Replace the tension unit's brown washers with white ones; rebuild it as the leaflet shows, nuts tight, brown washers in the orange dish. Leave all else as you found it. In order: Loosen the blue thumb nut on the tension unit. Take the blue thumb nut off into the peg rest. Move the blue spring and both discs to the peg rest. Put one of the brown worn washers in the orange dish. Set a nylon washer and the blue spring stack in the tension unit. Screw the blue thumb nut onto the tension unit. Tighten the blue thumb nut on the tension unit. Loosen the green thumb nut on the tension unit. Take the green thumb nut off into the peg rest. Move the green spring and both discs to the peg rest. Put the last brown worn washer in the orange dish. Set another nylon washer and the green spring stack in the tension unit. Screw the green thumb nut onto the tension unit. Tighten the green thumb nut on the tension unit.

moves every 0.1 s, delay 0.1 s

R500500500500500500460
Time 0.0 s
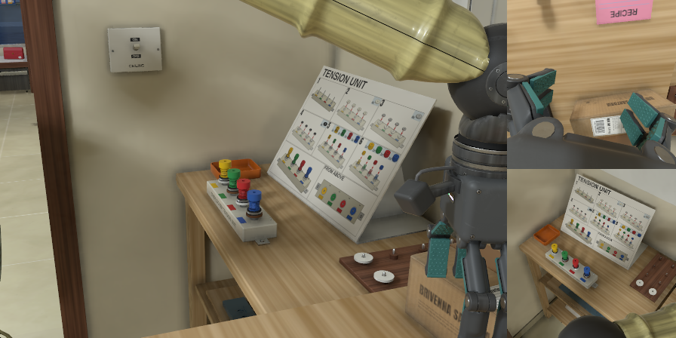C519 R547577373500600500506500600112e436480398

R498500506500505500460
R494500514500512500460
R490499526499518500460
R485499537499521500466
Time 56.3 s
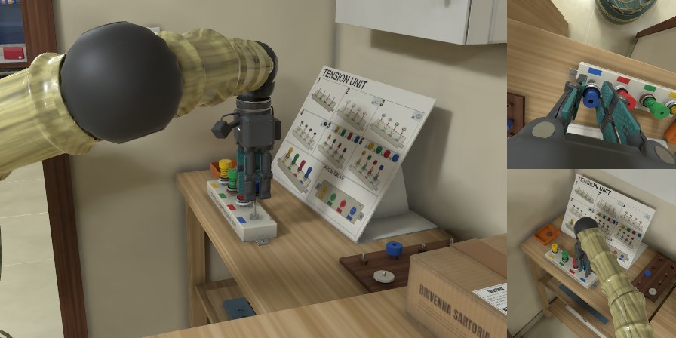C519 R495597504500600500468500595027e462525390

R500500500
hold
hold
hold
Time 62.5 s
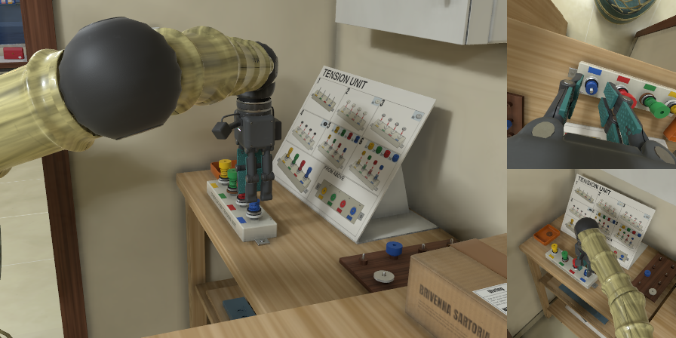C519 R496594504500600501468499595039e462522389

R524491481e497501490
R532498474e499507487
R537504470e500511485
R540506467e500511486
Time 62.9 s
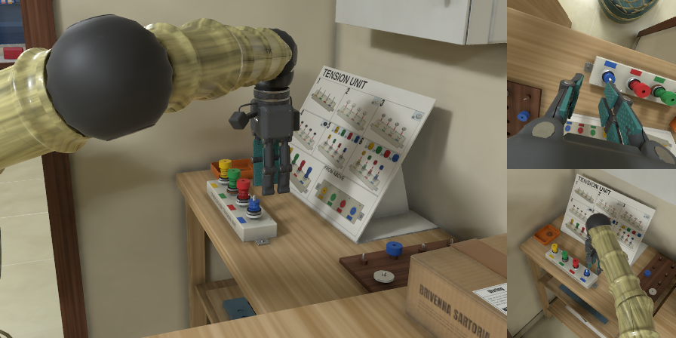C519 R507591495500600501468499595039e461525383

R540507467e500511488
R541507468e500510490
R541507469e502511494
R543507473e504512499
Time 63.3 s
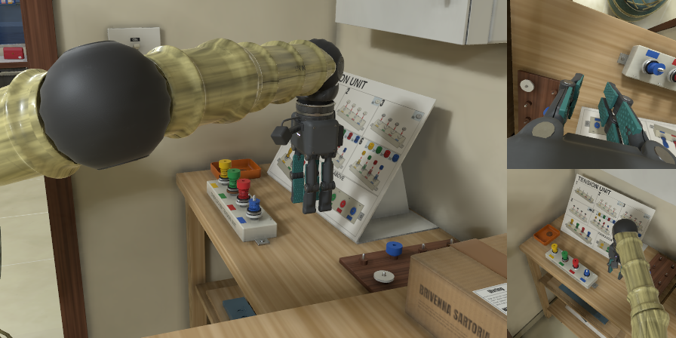C519 R525594480499600501468499595039e461530378

R546508478e507512507
R547508486499500499500e510512517
R546508497e512512526
R539511504e512512528
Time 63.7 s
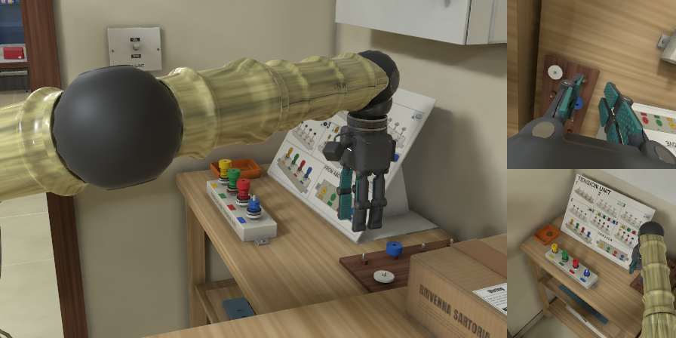C519 R545597472499600501468499595039e465535385

R530514506e510513523
R518516504
R508515503
R501510503
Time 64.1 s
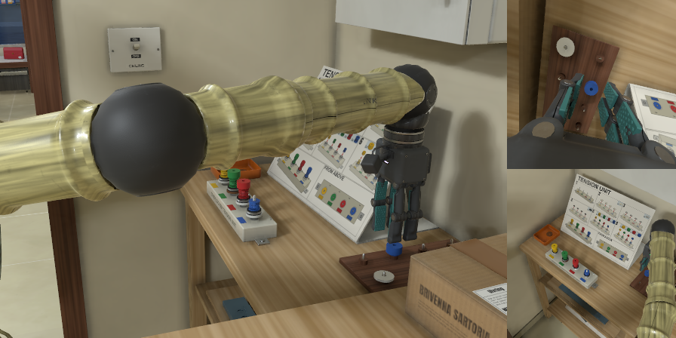C519 R556603473499600500468499595039e468540392

R499504501
hold
hold
hold
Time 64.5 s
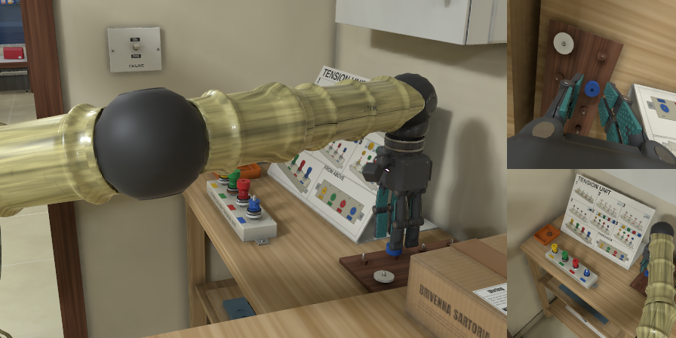C519 R556605473500600500468500595039e468540392

R500500501
hold
R500500501
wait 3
R499506501
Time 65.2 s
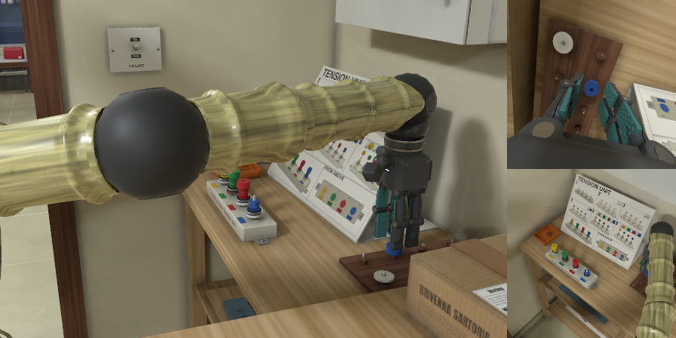C519 R556605474500600500468500595039e468540392

R499512501
R500513500
R500509500
R500504500
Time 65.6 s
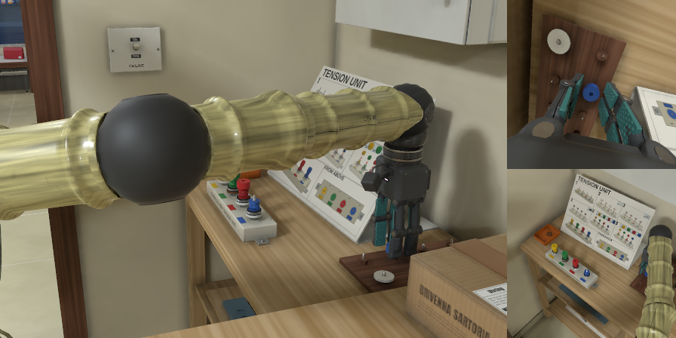C519 R556610474500600500468500595039e469542392

hold
hold
R499499501500500500461
hold
R500500500
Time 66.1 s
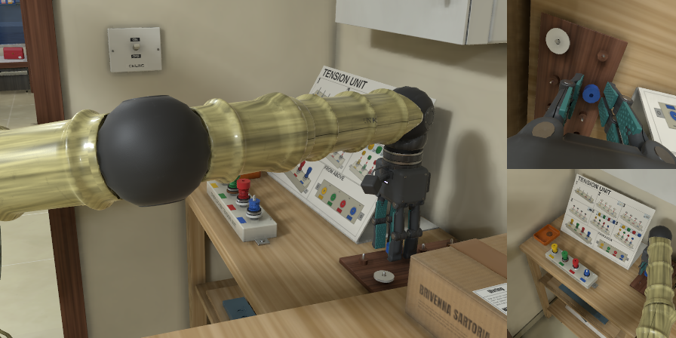C519 R556610474500600500468500595027e469542392

R500500500e501503500
Re501503500
hold
hold
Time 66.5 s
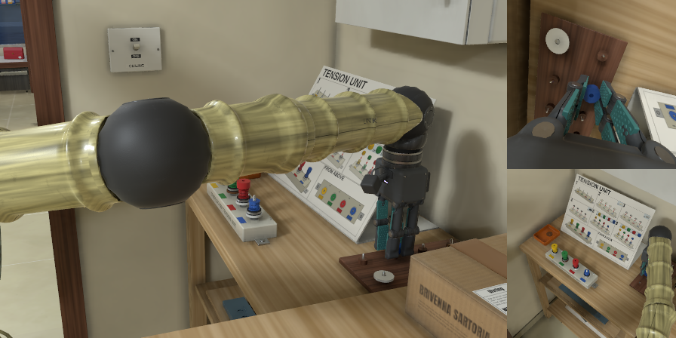C519 R556610474500600500468500595023e469543392

hold
R500491500
R499483500500498500500
R492477499500483500500e497492494
R484478497499466500500e495494486
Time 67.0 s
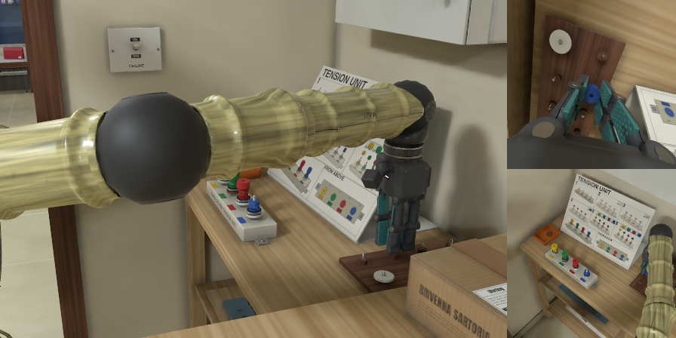C519 R556605474500600500464500593023e468540391

R476483495499454500500e493495479
R469487496500448500500e492497475
R465490500500445501500e492499477
R465492504499444501500e494501482
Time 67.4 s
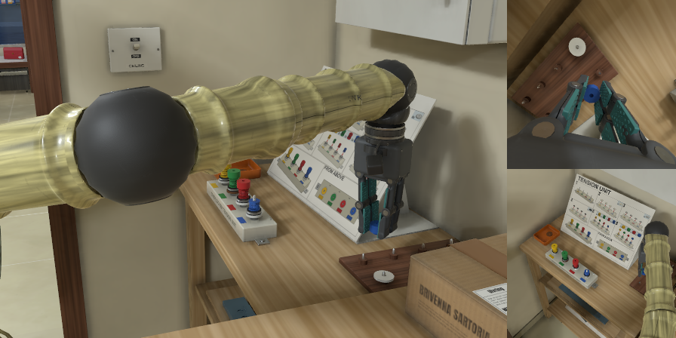C519 R544598472501600500412501547023e464539380

R466492511499444501500e496502488
R467492515500445501500e498502493
R469493518500445501500e500503498
R471493520500444500500e501503501
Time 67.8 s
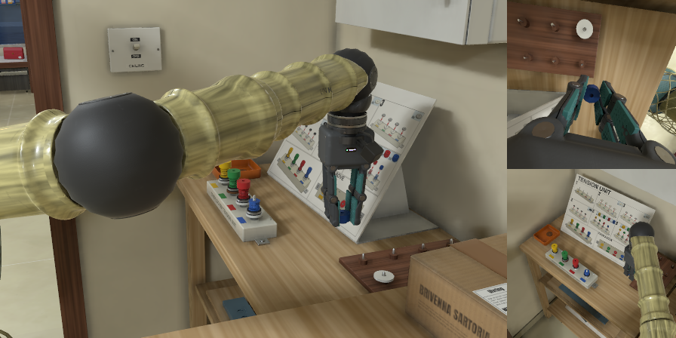C519 R530595477500600500406500465023e463539377

R471494522500444500500e503504505
R472493523499445500500e504505507
R472493523499445500500e504504508
R472493523500444501500e504503509
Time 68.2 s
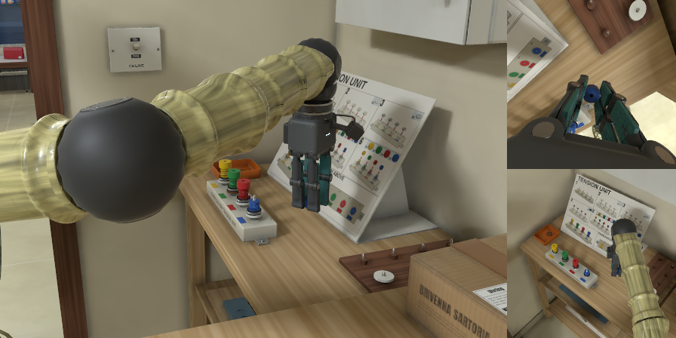C519 R517592487501600500464500407023e464541379

R472493523500444501500e504504509
R472493523500445500500e505505511
R472495523499445500500e505506512
R473497522499445500500e506508514
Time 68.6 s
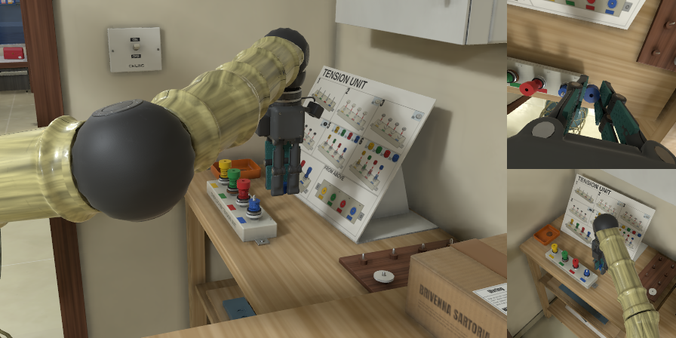C519 R505589496500600500546500411023e466543384

R477503520500450500500e505508511
R482508515500459501500e505510510
R490511508500476501500
R496511503500492500500
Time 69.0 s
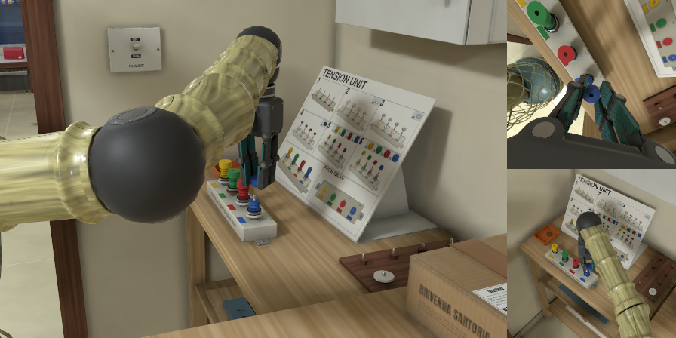C519 R496591504500600500592500460023e468547388

R499507501
hold
hold
hold
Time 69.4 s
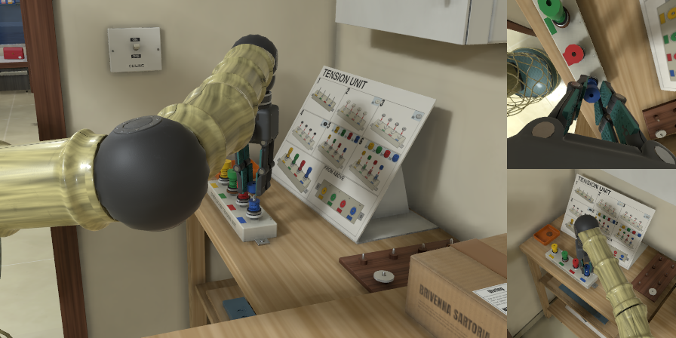C519 R495594504500600500593500462023e469547388

hold
hold
R500499499
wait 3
R499501501
R499503501
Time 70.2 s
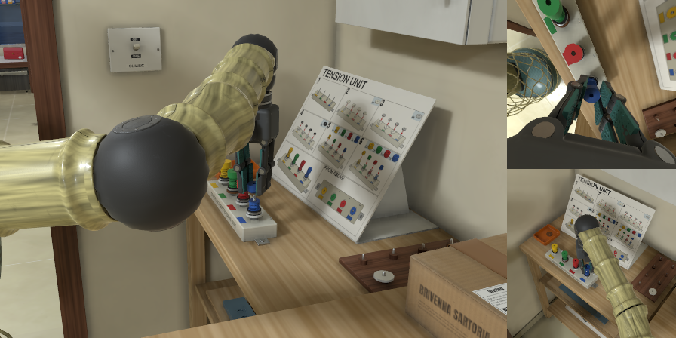C519 R495593504500600500593500462023e468547388

R500504501
R500504501
R500504500
R500504500
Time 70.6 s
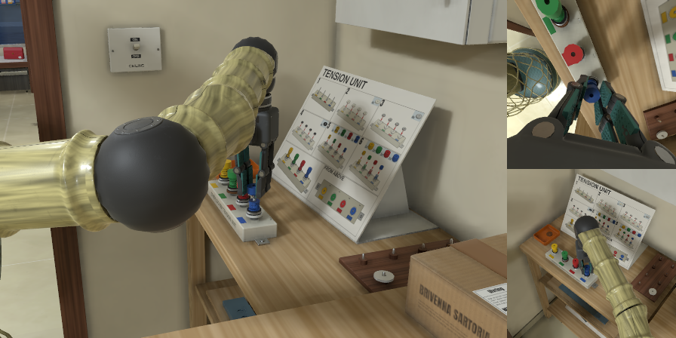C519 R495595504500600500593500462023e469548388

R500503500
R500503500
R500503500
R500503500e501506500
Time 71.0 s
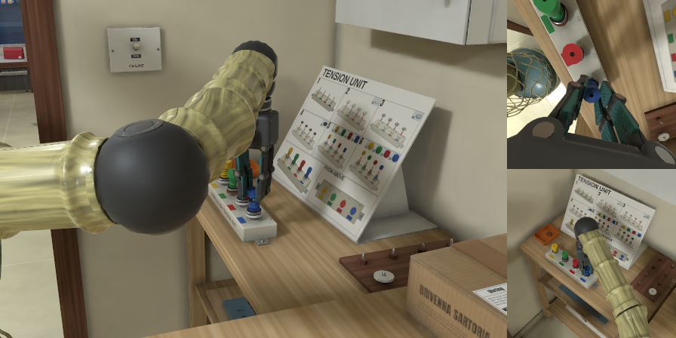C519 R495597504500600500593500462023e469548388

R500502500
R499502501
R499502500
hold
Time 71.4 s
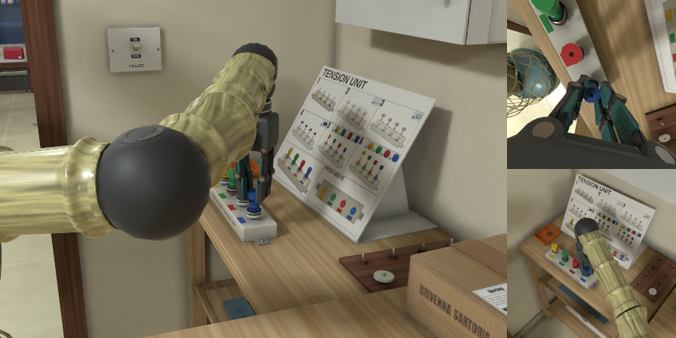C519 R495597504500600500593500462023e469550388

hold
R499502500500521500500e499496499
R499501500500543501500e499494500
R499501500500551501500
R499500500501552500500e498490499
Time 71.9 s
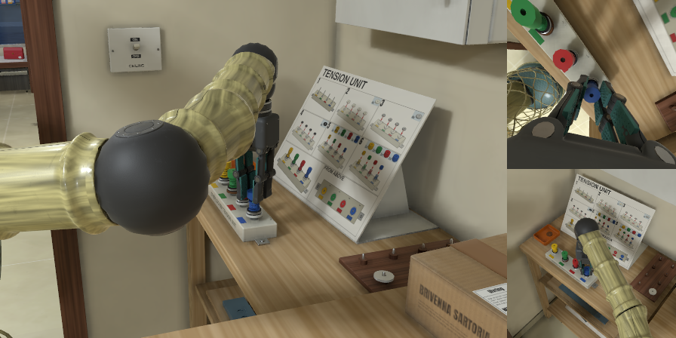C519 R495597504500600500570500428023e468546388

R499500500501553500500e498492499
R499500500501553501500e498490501
R499500500501553501500e498490501
R499500501501552500500e497488499
